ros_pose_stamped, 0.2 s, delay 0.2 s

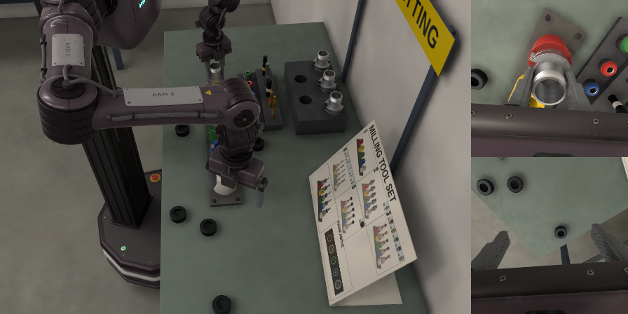R 454 -358 311, -1 0 -100, 98 -20 -1, 110. L 226 237 140, 0 0 -100, 74 68 0, 39. Base. Camera 605 -936 1174, -16 61 -78, 97 25 -1
right_pose: {position: {x: 0.4539, y: -0.3577, z: 0.3110}, orientation: {x: -0.775, y: -0.632, z: 0.004, w: 0.002}}
right_gripper: {position: 0.1100}
left_pose: {position: {x: 0.2264, y: 0.2374, z: 0.1396}, orientation: {x: -0.403, y: -0.915, z: 0.000, w: 0.001}}
left_gripper: {position: 0.0395}
base: {forward: 0.0000, left: 0.0000, turn_left: 0.000}

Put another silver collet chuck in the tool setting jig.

right_pose: {position: {x: 0.4533, y: -0.3583, z: 0.3109}, orientation: {x: -0.775, y: -0.632, z: 0.004, w: 0.002}}
left_pose: {position: {x: 0.2266, y: 0.2374, z: 0.1302}, orientation: {x: -0.403, y: -0.915, z: 0.000, w: 0.001}}
left_gripper: {position: 0.0285}
